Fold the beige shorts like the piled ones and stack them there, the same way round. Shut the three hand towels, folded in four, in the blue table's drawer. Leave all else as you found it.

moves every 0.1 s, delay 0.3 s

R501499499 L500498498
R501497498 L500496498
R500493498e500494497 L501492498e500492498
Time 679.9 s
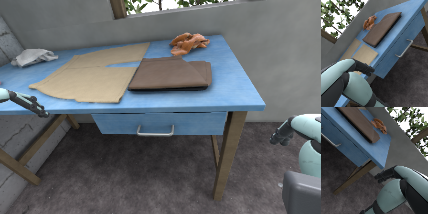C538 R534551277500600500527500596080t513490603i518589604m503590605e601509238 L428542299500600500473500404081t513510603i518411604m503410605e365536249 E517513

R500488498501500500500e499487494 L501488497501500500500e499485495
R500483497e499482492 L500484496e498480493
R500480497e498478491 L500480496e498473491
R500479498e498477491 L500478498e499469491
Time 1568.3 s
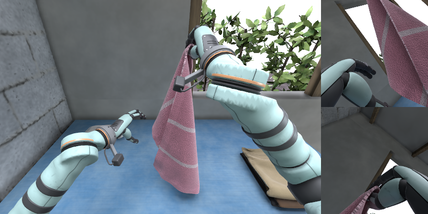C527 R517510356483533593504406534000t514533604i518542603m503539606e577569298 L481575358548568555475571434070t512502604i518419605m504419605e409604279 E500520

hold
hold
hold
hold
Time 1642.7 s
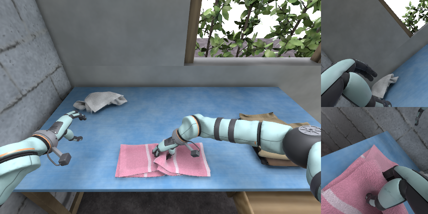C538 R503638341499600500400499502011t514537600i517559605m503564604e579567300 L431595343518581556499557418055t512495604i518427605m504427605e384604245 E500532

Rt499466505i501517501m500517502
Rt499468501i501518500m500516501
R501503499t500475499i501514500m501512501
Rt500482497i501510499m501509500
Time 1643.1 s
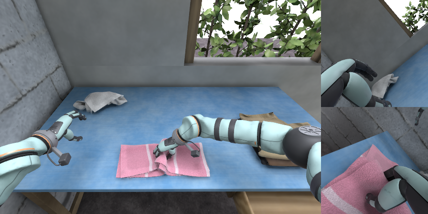C538 R503638341499600500400499502028t513523603i517563605m503565604e579567300 L431594343518581556499557418055t512495604i518427605m504427605e383604245 E500532

Rt500497500i500499500m500500501
Rt500505501i500496500m500496501
Rt500508501i499494500
Ri500494500m500495500
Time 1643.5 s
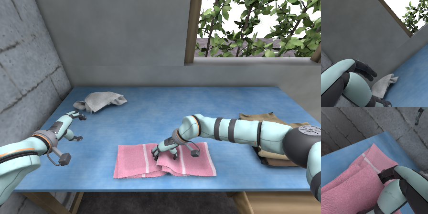C538 R503638341500600500400500502069t513496603i518578605m504577605e579567300 L431594343518581556499557418055t512495604i518427605m504427605e383604245 E500532

Rt500506500
Rt500507500m500496500
Rt501511501i500493501
Rt502528498i499482499m500491500
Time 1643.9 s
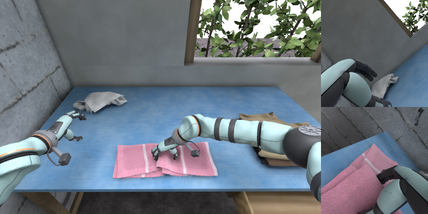C538 R503638341499600500400499502060t512501604i518574605m504574605e579567300 L431594343518581556499557418055t512495604i518427605m504427605e384604245 E500532

Rt503542491i499472495m500485498
Rt504544486i499469492m500483497
Rt503530488i500476493m500485497
Rt502513495i500485496m500490499
Rt501508497i500487497
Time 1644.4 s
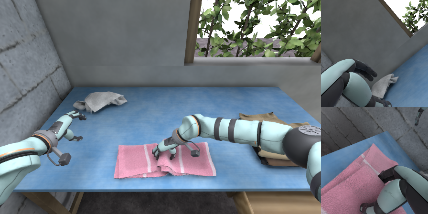C538 R503638341500600500400500502018t513529602i517556604m504562604e578567300 L431594343518581556499557418055t512495604i518427605m504427605e383604245 E500532

Rt500503499i499493498m500498500
Rt499492502i500502500m500504501
Rt499485503i500509501m500507502
Rt499484503i500510501m500508502
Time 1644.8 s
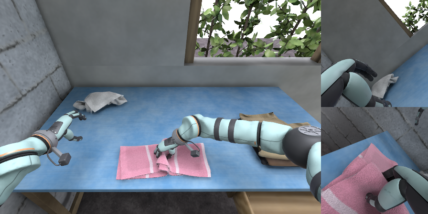C538 R503638341499600500400499502008t514533601i518553604m504555603e579567300 L431594343518581556499557418055t512495604i518427605m504427605e384604244 E500532

Rt499484503i500510502m500508502
Rt499486502i500508502m500507502
Rt499488501i500507501m500506502
hold
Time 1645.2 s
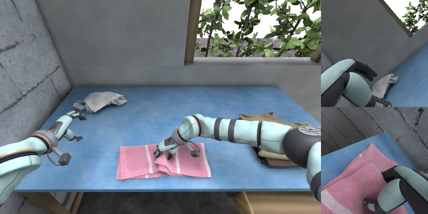C538 R503638341500600500400499502026t513521604i518560604m504560604e578567300 L431594343518581556499557418055t512495604i518427605m504427605e383604245 E500532

Rt500493500
hold
Rt501500500i500501500m500502500
Rt501513498i500493499m500497499
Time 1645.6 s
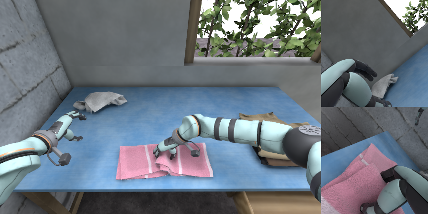C538 R503638341500600500400500502038t512513604i518564605m504563605e578567300 L431594343518581556499557418055t512495604i518427605m504427605e383604245 E500532

Rt502525494i500486497m500493498
Rt504536488i499478494m500489497
Rt503527490m500490498
Rt502512497i500490498
Rt501504500i500495500m500497501
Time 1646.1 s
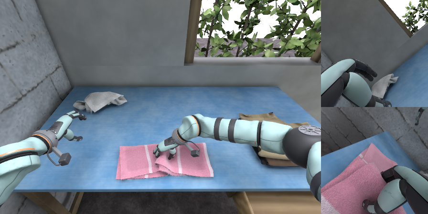C538 R503639341500600500400500502012t513531601i518554603m504557603e578567300 L431594343518581556499557418055t512495604i518427605m504427605e383604245 E500532

Rt501501501i500496500m500498501
Rt500499501i500497500
Rt500498501i500498500
Rt500497501i500499500
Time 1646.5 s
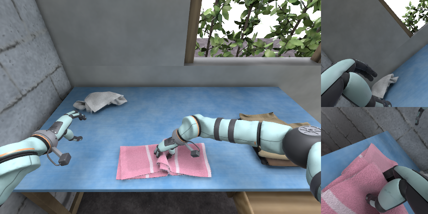C538 R503638341499600500400499502010t513531602i517553604m504554604e579567300 L431594343518581556499557418055t512495604i518427605m504427605e383604245 E500532

Rm500499501
Rt500496501i500501500m500500501
Rt500498502i500499501m500498501
Rt501507499i500495499m500498500
Rt503523490i500485494m500492497
Rt505536479i499475488m500486494
Rt505535478i499475487
Rt505533479
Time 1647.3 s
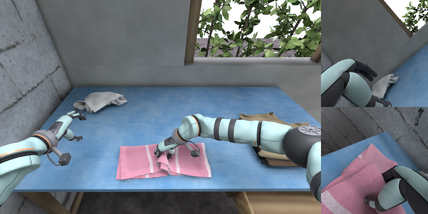C538 R503638341500600500400500502009t513531603i518551605m504553604e579567300 L431594343518581556499557418055t512495604i518427605m504427605e384604245 E500532

Rt505533479m501488495
Rt505533479i499476488
Rt506534479i499475488m502487495
Ri499475487
Rm501487494
Rt505535478i499474487m500487494
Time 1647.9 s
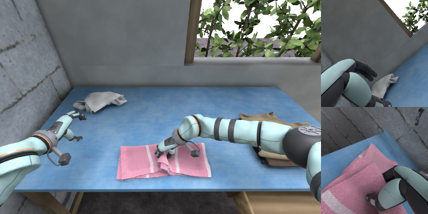C538 R503638341499600500400499502005t513533602i517550604m503551604e579567300 L431594343518581556499557418055t512495604i518427605m504427605e383604245 E500532

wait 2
Ri499474486m500486494
R502502499
R502500499
R502497499t505536477
R502493498
R501488498
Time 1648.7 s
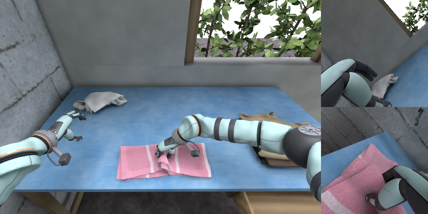C538 R503638341499600500400499502004t513532603i518550605m504550605e579567300 L431594343518581556499557418055t512495604i518427605m504427605e384604245 E500532

R501486499i499474486m500486493
R501486499
R500486499
R500486499
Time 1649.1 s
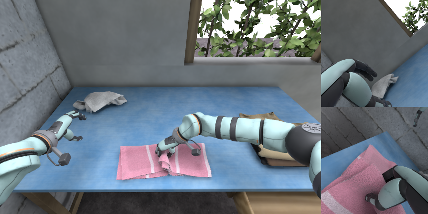C538 R503635341500600500400500502004t513532603i518549605m504550605e580564300 L431594343518581556499557418055t512495604i518427605m504427605e383604244 E500532

R501486499
R501487499i499474486
R501487499
R501487498
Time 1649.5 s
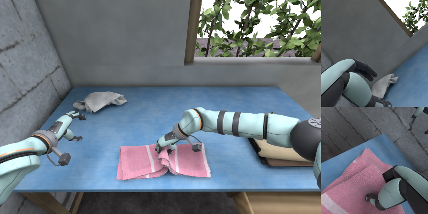C538 R503629341500600500400500502004t513532603i517549605m505550605e581560300 L431594343518581556499557418055t512495604i518427605m504427605e383604244 E500532

R500490498
R500493499
hold
hold
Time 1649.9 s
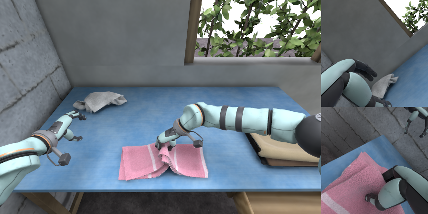C538 R504624341500600500400500502004t514532603i518549605m505550605e582557300 L431594343518581556499557418055t512495604i518427605m504427605e383604244 E500532

hold
R501495499
R501490499
R501486498
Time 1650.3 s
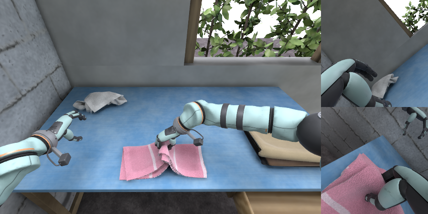C538 R503623341500600500400500502004t514532603i518549605m505550605e582557300 L431594343518581556499557418055t512495604i518427605m504427605e383604244 E500532

R502482498
R502481498
R501480498
R501479499
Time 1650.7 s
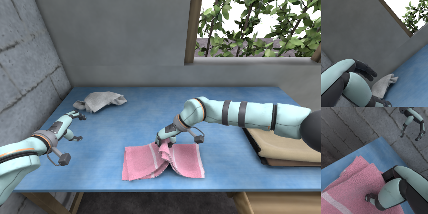C538 R504618341500600500400500502004t514532603i518549605m505550605e583554300 L431594343518581556499557418055t512495604i518427605m504427605e383604244 E500532

R501479499
R501479499
R501479498
R501478498
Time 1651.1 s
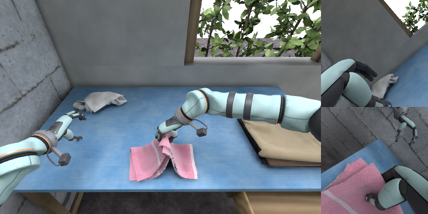C538 R504610340500600500400500502004t514532603i518549605m505550605e584549300 L431594343518581556499557418055t512495604i518427605m504427605e383604244 E500532

R502478498
R502477498
R501477499
R501476499
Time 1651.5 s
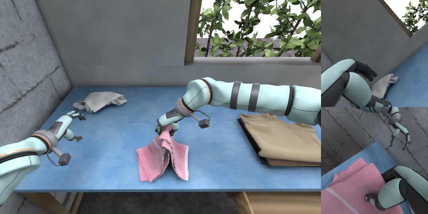C538 R504601340500600500400500502004t514532603i518549605m505550605e585543299 L431594343518581556499557418055t512495604i518427605m504427605e383604244 E500532

R501476498
R501476498
R501475498
R501474498
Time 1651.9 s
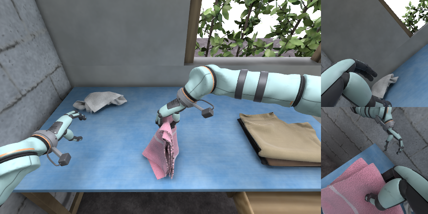C538 R505591340500600500400500502004t514532603i518549605m505550605e586538298 L431594343518581556499557418055t512495604i518427605m504427605e383604244 E500532

R501475498
R501480499
R501487499
R501493499
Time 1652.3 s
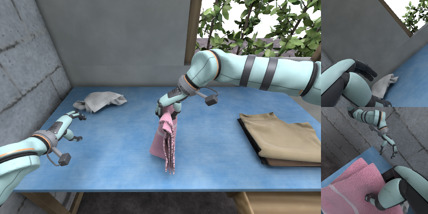C538 R505580340500600500400500502004t514532603i518549605m505550605e586533297 L431594343518581556499557418055t512495604i518427605m504427605e383604244 E500532

hold
hold
hold
hold
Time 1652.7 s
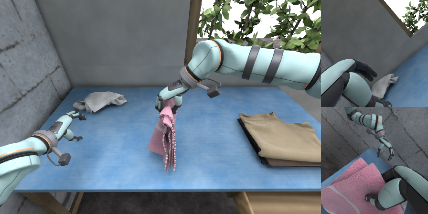C538 R505577340500600500400500502004t514532603i518549605m505550605e586531297 L431594343518581556499557418055t512495604i518427605m504427605e383604244 E500532

hold
hold
hold
hold
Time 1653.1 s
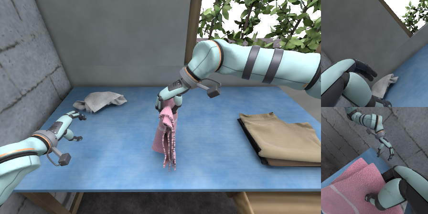C538 R505577340500600500400500502004t514532603i518549605m505550605e586531297 L431594343518581556499557418055t512495604i518427605m504427605e383604244 E500532

hold
hold
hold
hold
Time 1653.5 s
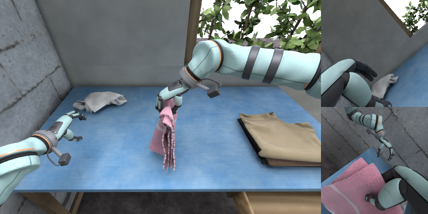C538 R505577340500600500400500502004t514532603i518549605m505550605e586531297 L431594343518581556499557418055t512495604i518427605m504427605e383604244 E500532

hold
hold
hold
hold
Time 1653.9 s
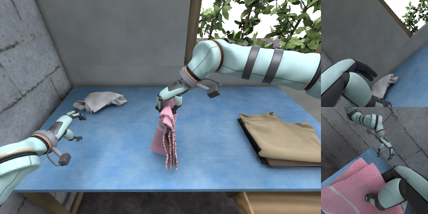C538 R505577340500600500400500502004t514532603i518549605m505550605e586531297 L431594343518581556499557418055t512495604i518427605m504427605e383604244 E500532

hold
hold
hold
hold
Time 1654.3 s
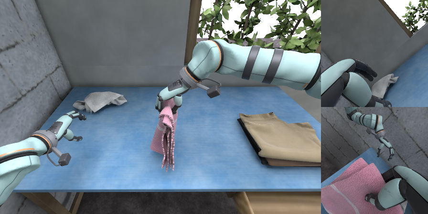C538 R505577340500600500400500502004t514532603i518549605m505550605e586531297 L431594343518581556499557418055t512495604i518427605m504427605e383604244 E500532

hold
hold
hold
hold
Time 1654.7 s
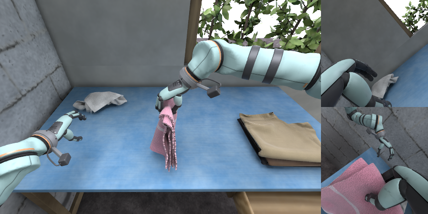C538 R505577340500600500400500502004t514532603i518549605m505550605e586531297 L431594343518581556499557418055t512495604i518427605m504427605e383604244 E500532

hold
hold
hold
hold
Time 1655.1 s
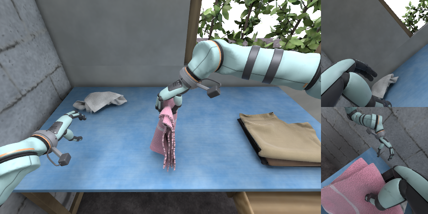C538 R505577340500600500400500502004t514532603i518549605m505550605e586531297 L431594343518581556499557418055t512495604i518427605m504427605e383604244 E500532

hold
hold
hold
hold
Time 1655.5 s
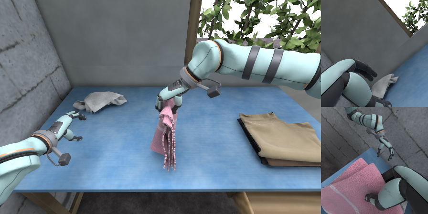C538 R505577340500600500400500502004t514532603i518549605m505550605e586531297 L431594343518581556499557418055t512495604i518427605m504427605e383604244 E500532

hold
R509497497
R518497494
R527496491
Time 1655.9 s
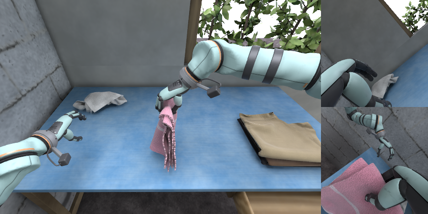C538 R505577340500600500400500502004t514532603i518549605m505550605e586531297 L431594343518581556499557418055t512495604i518427605m504427605e383604244 E500532

R535495490
R538495488
R538496487
R537496486
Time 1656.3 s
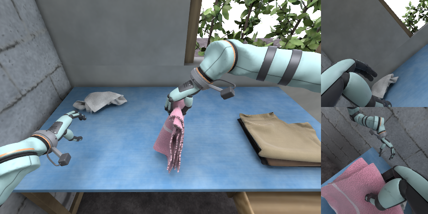C538 R516576337500600500400500502004t514532603i518549605m505550605e595531291 L431594343518581556499557418055t512495604i518427605m504427605e383604244 E500532

R537497485
R537497485
R537497484
R538497483
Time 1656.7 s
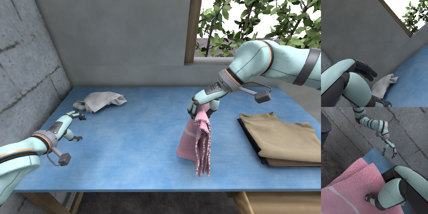C538 R532575331499600501400499502004t514532603i518549605m505550605e607530281 L431594343518581556499557418055t512495604i518427605m504427605e383604244 E500532

R538497483
R537498482
R537499481
R537499480499500498500
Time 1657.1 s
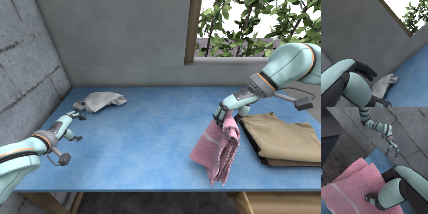C538 R548575324499600501400499502004t514532603i518549605m505550605e617530269 L431594343518581556499557418055t512495604i518427605m504427605e383604244 E500532

R537499478
R537499475499499498500
R537500473499499497500
R537500472
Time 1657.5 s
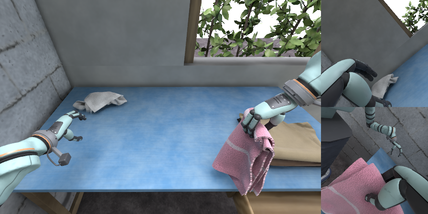C538 R565575315501600500400501502004t514532603i518549605m505550605e624529254 L431594343518581556499557418055t512495604i518427605m504427605e383604244 E500532

R538501472500500498500
R537501473500500498500
R536501474499500498500
R535501476499500498500
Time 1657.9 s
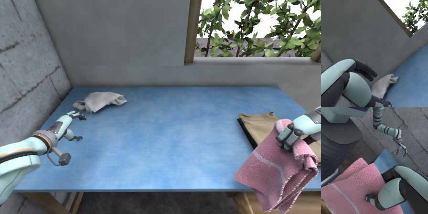C538 R581576303503600501400503502004t514532603i518549605m505550605e627527237 L430594343518581556499557418055t512495604i518427605m504427605e383604245 E500532

R535502478499500497500
R534502480t505537476e499501480
R534503482499500497500e499501483
R534504483
